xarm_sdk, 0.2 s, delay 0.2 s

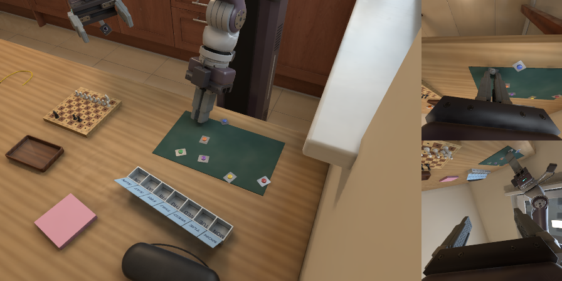R 408 -54 169, 39 92 -7, -91 40 9, 94. L 391 192 21, 40 -1 -91, 3 100 0, 10. Camera 794 519 500, -54 -40 -74, -59 81 0
right.set_servo_cartesian([408.4, -54.1, 169.2, 129.1, 83.5, -164.1])
right.set_gripper_position(850)
left.set_servo_cartesian([390.7, 191.9, 20.8, 180.0, 23.8, 178.2])
left.set_gripper_position(93)

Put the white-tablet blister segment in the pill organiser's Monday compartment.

right.set_servo_cartesian([408.2, -54.3, 169.2, 129.3, 83.6, -163.9])
left.set_servo_cartesian([414.6, 218.5, 46.3, 180.1, 24.9, 179.8])
left.set_gripper_position(80)
